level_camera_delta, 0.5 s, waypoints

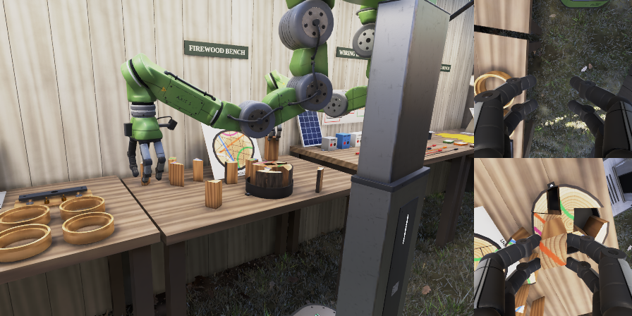R 166 239 1352, 1 100 0, 20 0 -98, 29, tips 18 -22 146, 18 23 146, -18 23 146, -18 -23 146. L -231 235 745, 0 100 0, 64 0 -77, 43, tips 18 29 147, 18 -30 147, -18 -29 146, -18 30 146. Base. Camera 484, 1 25 97, 100 -2 0

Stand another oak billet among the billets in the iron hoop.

R495506494499498500485t500514495i500478492m500478492r500521493 L500500500500500500501t500500500i500500500m500500500r500500500 B500500500
